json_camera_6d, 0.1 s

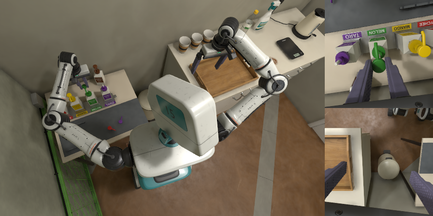R 221 -204 890, -12 39 92, -95 23 -22, 128. L -480 -134 1055, -12 39 91, -90 34 -26, 25. Base. Camera 1231, 12 -39 -91
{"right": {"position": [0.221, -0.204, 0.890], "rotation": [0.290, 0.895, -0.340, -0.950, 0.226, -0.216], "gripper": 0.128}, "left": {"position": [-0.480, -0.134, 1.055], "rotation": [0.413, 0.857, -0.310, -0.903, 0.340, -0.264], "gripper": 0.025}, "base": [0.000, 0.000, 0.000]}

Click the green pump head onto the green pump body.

{"right": {"position": [0.221, -0.204, 0.890], "rotation": [0.290, 0.894, -0.340, -0.950, 0.226, -0.216], "gripper": 0.128}, "left": {"position": [-0.481, -0.131, 1.064], "rotation": [0.412, 0.857, -0.310, -0.903, 0.339, -0.263], "gripper": 0.015}, "base": [0.000, 0.000, 0.000]}
